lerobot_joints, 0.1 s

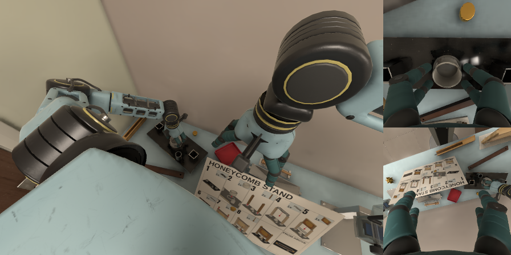R joints 103 10 -78 114 107 -97 16, 282 43 1294, 0 0 -100, 0 100 0, 112, tips 19 -66 131, 19 66 131, -19 66 131, -19 -66 131. L joints 13 71 -52 107 57 -62 125, 340 354 923, 1 0 -100, -2 -100 0, 56, tips 19 37 131, 19 -36 131, -19 -36 131, -19 37 131. Torso joints 915. Base. Camera 107 48 1602, 42 35 -84, 65 -76 0
{"right_j1.pos": 102.5, "right_j2.pos": 9.7, "right_j3.pos": -78.5, "right_j4.pos": 113.5, "right_j5.pos": 106.9, "right_j6.pos": -97.3, "right_j7.pos": 16.2, "right_grip.pos": 100, "right_thumb_x.pos": 18.6, "right_thumb_y.pos": -65.8, "right_thumb_z.pos": 131.2, "right_index_x.pos": 18.6, "right_index_y.pos": 65.7, "right_index_z.pos": 131.2, "right_middle_x.pos": -18.6, "right_middle_y.pos": 65.7, "right_middle_z.pos": 131.2, "right_ring_x.pos": -18.6, "right_ring_y.pos": -65.7, "right_ring_z.pos": 131.2, "left_j1.pos": 13.0, "left_j2.pos": 71.1, "left_j3.pos": -52.0, "left_j4.pos": 107.4, "left_j5.pos": 56.8, "left_j6.pos": -61.9, "left_j7.pos": 125.4, "left_grip.pos": 51, "left_thumb_x.pos": 18.7, "left_thumb_y.pos": 36.6, "left_thumb_z.pos": 130.8, "left_index_x.pos": 18.6, "left_index_y.pos": -36.1, "left_index_z.pos": 130.8, "left_middle_x.pos": -18.6, "left_middle_y.pos": -36.1, "left_middle_z.pos": 130.8, "left_ring_x.pos": -18.6, "left_ring_y.pos": 36.6, "left_ring_z.pos": 130.6, "t1.pos": 915.2, "forward.pos": 0.0, "left.pos": 0.0, "turn_left.pos": 0.0}

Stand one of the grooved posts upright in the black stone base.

{"right_j1.pos": 102.5, "right_j2.pos": 9.7, "right_j3.pos": -78.5, "right_j4.pos": 113.6, "right_j5.pos": 106.9, "right_j6.pos": -97.3, "right_j7.pos": 16.3, "right_grip.pos": 100, "right_thumb_x.pos": 18.6, "right_thumb_y.pos": -65.8, "right_thumb_z.pos": 131.2, "right_index_x.pos": 18.6, "right_index_y.pos": 65.7, "right_index_z.pos": 131.2, "right_middle_x.pos": -18.6, "right_middle_y.pos": 65.7, "right_middle_z.pos": 131.2, "right_ring_x.pos": -18.6, "right_ring_y.pos": -65.7, "right_ring_z.pos": 131.2, "left_j1.pos": 13.6, "left_j2.pos": 76.4, "left_j3.pos": -49.9, "left_j4.pos": 112.8, "left_j5.pos": 60.7, "left_j6.pos": -64.3, "left_j7.pos": 126.5, "left_grip.pos": 51, "left_thumb_x.pos": 18.8, "left_thumb_y.pos": 36.3, "left_thumb_z.pos": 130.7, "left_index_x.pos": 18.6, "left_index_y.pos": -36.3, "left_index_z.pos": 130.8, "left_middle_x.pos": -18.6, "left_middle_y.pos": -36.2, "left_middle_z.pos": 130.8, "left_ring_x.pos": -18.6, "left_ring_y.pos": 37.6, "left_ring_z.pos": 130.6, "t1.pos": 915.3, "forward.pos": -0.1, "left.pos": 0.0, "turn_left.pos": 0.0}
